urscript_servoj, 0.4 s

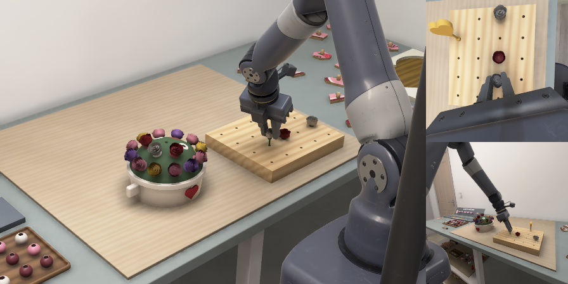R joints 12 42 95 -36 36 89, 504 -173 79, 12 -38 -92, -95 -30 0, 20. Torso joints 530. Base. Camera -461 935 881, 63 -60 -50, -68 -74 3
servoj([0.2125, 0.7407, 1.6657, -0.6255, 0.6237, 1.5497])
rq_move(209)
set_torso([0.530])
set_base([0.000, 0.000, 0.0000])

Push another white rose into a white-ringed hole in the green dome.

servoj([0.1284, 0.6593, 1.5271, -0.4551, 0.9181, 1.3978])
rq_move(223)
set_base([0.000, 0.000, -0.0003])
